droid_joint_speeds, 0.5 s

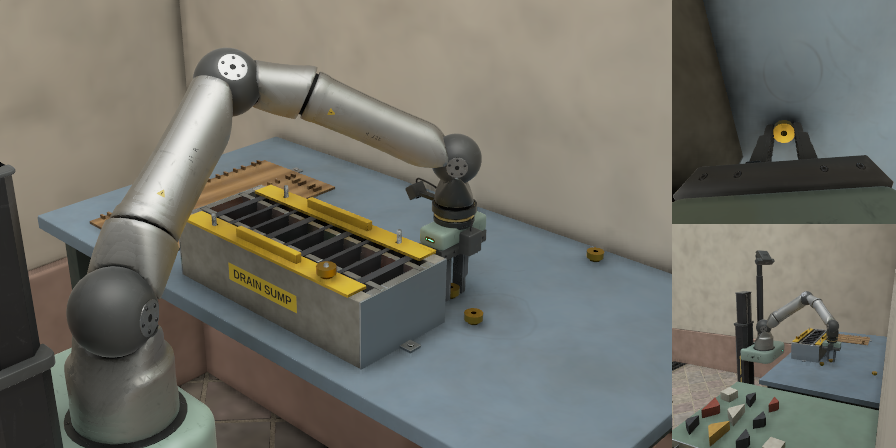R joints 154 -52 119 94 50 65 42, 581 -122 10, 0 0 -100, 100 0 0, 27. Torso joints 397. Base. Camera -528 -1011 777, 63 65 -42, 72 -70 -2

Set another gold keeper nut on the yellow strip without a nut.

[-0.05, 0.11, -0.11, -0.06, -0.11, 0.15, 0.01, 1.00, 0.000, 0.000, 0.000, 0.000]
